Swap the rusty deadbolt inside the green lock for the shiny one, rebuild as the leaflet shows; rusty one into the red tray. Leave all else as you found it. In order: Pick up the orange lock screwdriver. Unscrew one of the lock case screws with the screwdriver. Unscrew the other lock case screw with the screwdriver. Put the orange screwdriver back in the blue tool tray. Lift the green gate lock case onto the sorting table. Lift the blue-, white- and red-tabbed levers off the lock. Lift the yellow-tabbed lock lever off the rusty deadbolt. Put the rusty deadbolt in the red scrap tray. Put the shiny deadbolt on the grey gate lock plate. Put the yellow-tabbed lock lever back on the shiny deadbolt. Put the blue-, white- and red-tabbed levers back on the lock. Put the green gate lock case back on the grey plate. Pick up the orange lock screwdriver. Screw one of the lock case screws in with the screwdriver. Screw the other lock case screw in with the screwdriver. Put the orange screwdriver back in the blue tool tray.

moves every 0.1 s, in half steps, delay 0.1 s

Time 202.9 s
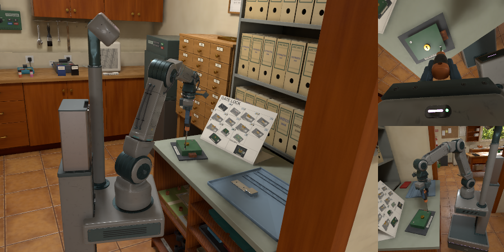C520 R507639639500600500481500402032e477561559

R498500498500612500500
R498506500500572500500
R500512500500520500500
R502510500500456500500e513502496
R502506498500406500500
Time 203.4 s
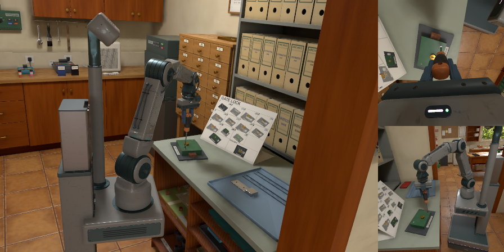C520 R507641639500600500420500440032e474561561

R502506500500382500500
R502506500498378500500
R500506500498376498500
R502506500498376498500
R502506498500376498500
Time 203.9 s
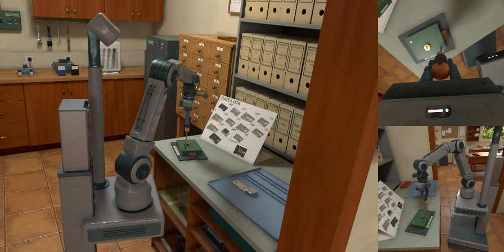C520 R507641640500600501505501400032e478562559

R502506500498378500500
R502506500498378498500
R500506500498376498500
R500506498500376498500
R500506498500376498500
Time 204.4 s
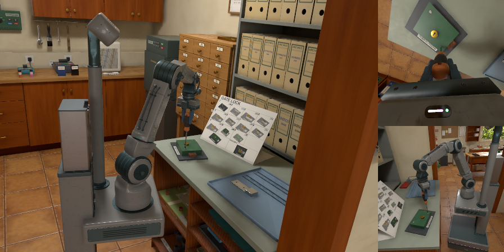C520 R507641640500600501592500460032e483562558

R502506498500376498500
R502504500498378498500e534510494
R502506500498378498500
R502506498500376498500
R501506496500376498500
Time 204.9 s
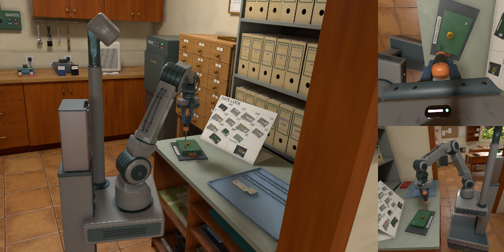C520 R507640640500600500577500564032e490564556

R502506498500376498500
R502506498500378498500
R502506498500378498500
R502506498500376500500
R502506498500384500500e547526492
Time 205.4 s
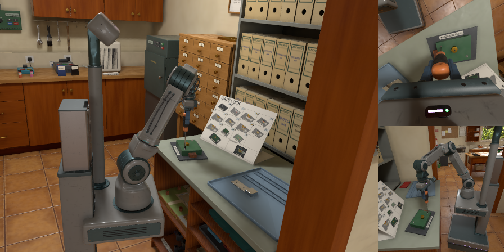C520 R507640640500600500477500597032e497567554

R502504498500426500500
R502506498500470500500
hold
hold
R500498500
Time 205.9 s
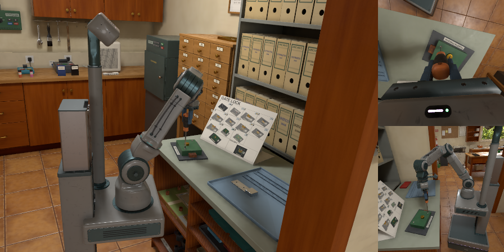C520 R507640639500600500429500570032e504570553

R500492500500508500500
R500490500500548500500
R500492500500592500500
R500496502498616500500
R500498502498620500500
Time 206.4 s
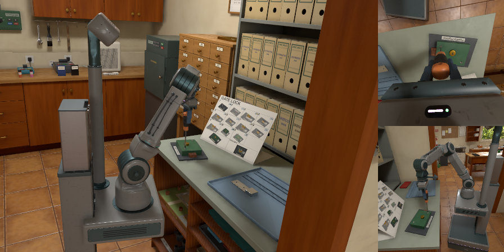C520 R507639640500600500467500594032e500568553

R500498500500620500500
R500500500500620500500
R502500500500620500500
R502500500500620500500
R502498500500620500500
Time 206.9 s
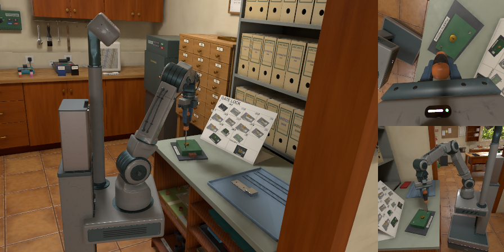C520 R507639640500600500570500571032e490564555

R500498500500620500500
R500500500500620502500
R502500500500620502500
R502498498500620500500
R500500498500620500500
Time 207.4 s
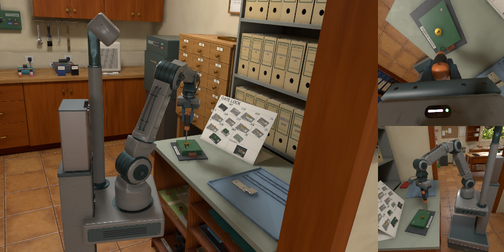C520 R507639640500600500595500469032e483562557

R500500498500620502500
R500498500500622502500
R500498500500622500500
R500500498500620500500
R500500498500620502500
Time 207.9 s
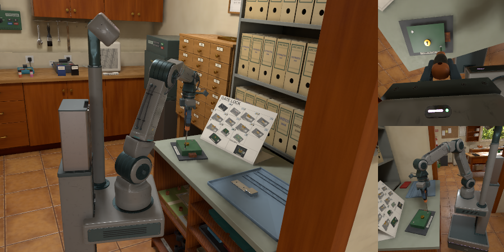C520 R507639640500600500514500401032e478561559

R500500498500620502500
R500498500500620500500
R498500500500612500500
R500506500500572500500
R500512498500520500500
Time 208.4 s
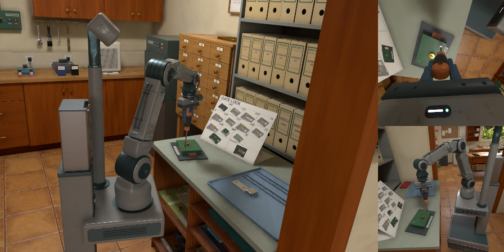C520 R507639639500600500422500438032e475561560

R500510498500456500500e514502498
R500506498500406500500
R502506500498382500500
R502506500498378498500
R502504500498376498500
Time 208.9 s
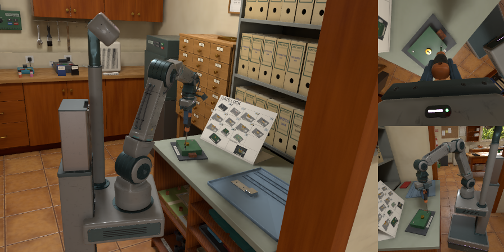C520 R507640640500600501472501404032e477561559

R502504498498376500500
R502506500498376500500
R500506498498378498500
R500506498500378498500
R500504498498376498500
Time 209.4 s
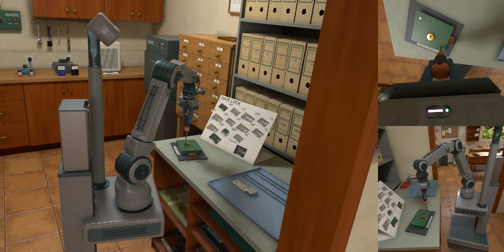C520 R507640640500600501574501432032e481562558

R502504500498376498500
R502504500498378498500
R502504498500378498500e529508493
R500504498500376498500
R502504498500376498500
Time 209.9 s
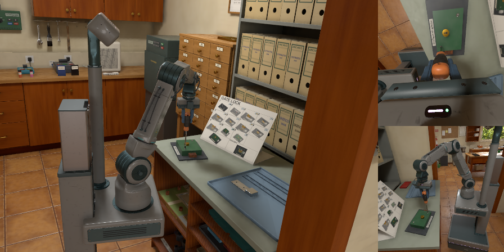C520 R507640640500600501593500536032e487563557

R502504498500378498500
R502504498500378498500
R502504498500376498500
R502504498500376498500
R502504498500376498500e543520491
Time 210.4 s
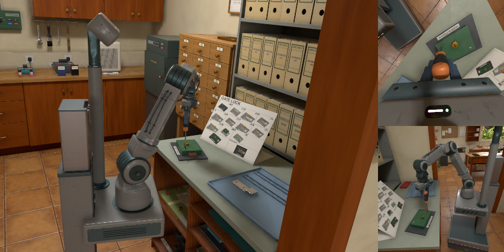C520 R507640640500600500509500600032e494566555

R502504498500378498500
R502504498500386500500
R502504498500426500500
R502504498500470500500
hold
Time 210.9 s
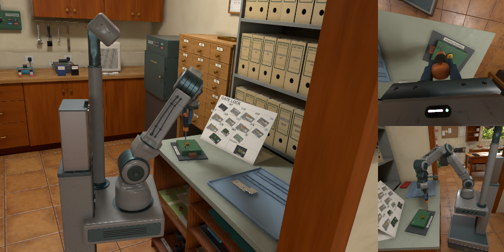C520 R507640639500600500430500571032e503570553

hold
R500498500
R500492500500506500500
R500490500500548500500
R500490500500594500500
R500496500500616500500
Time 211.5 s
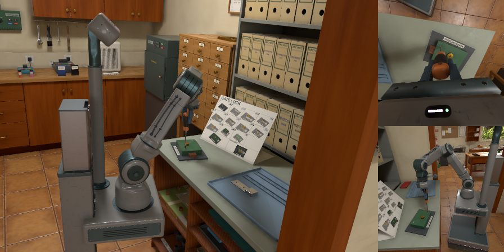C520 R507639639500600500440500580032e502570553

R500500502500620500500
R500500500498620500500
R502498500498620500500
R502498500500620500500
R502498500500620500500
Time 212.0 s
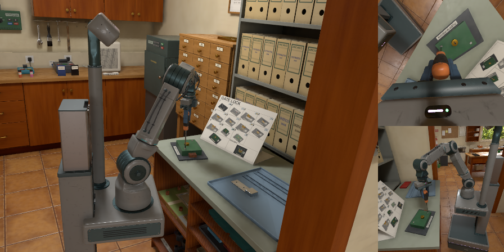C520 R507639640500600499543500590032e492565555

R500500500500620500500
R502500502500620500500
R500500500500620502500
R502498500500620502500
R502498498500620500500
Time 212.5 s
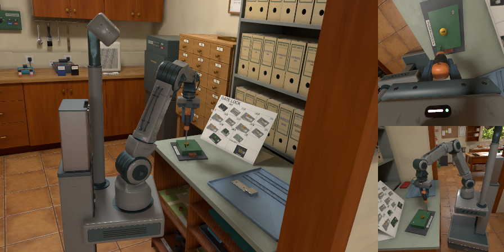C520 R507639640500600500600500502032e485563557

R500500498500620500500
R500500498500620500500
R500500498500620502500
R500498498500620502500
R500500498500622500500
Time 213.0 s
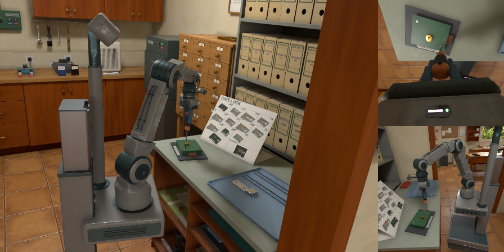C520 R507639639500600500546500411032e479562558

R500500500500622500500
R498500500500620500500e492498503
R500498500500620500500
R500500498500612500500
R498506498500572500500
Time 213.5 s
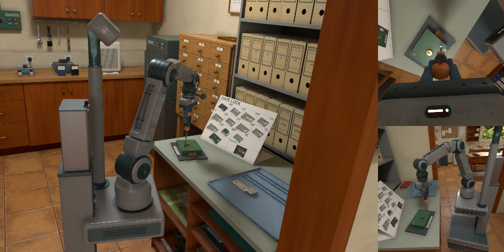C520 R507639639500600500441500419032e476561560

R500512500500518500500
R502510500500454500500
R502504498500406500500
R502506498500384500500
R500506500498378498500
